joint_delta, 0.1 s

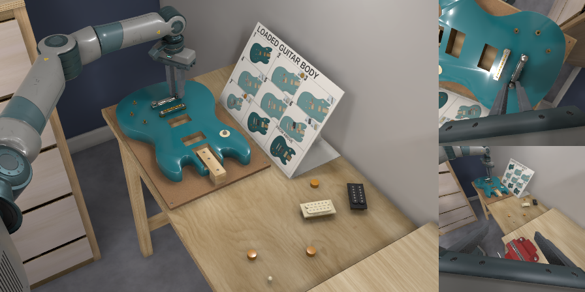R joints 75 37 -37 115 -79 86 -1, 551 -68 368, 14 73 -67, 98 -21 -3, 128. L joints 51 88 -52 60 -90 88 -148, 396 858 88, 0 0 -100, -87 49 0, 22. Torso joints 695. Base. Camera 491 -440 1101, 2 72 -70, 100 -4 -1

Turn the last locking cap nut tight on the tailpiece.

L495499506499500501847500 B500500500
